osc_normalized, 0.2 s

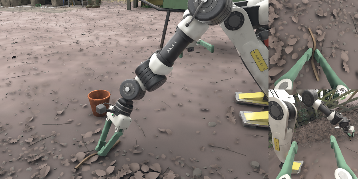R 344 38 287, -26 96 -7, 95 25 -18, 124. L 635 471 18, 38 36 -85, 69 -72 0, 10. Camera 347 1045 563, 25 -87 -43, -96 -27 -1

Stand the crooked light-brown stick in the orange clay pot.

[0.000, -0.001, 0.000, 0.000, 0.000, 0.000, -1.00, 0.003, -0.007, 0.104, -0.018, -0.019, 0.020, 1.00]
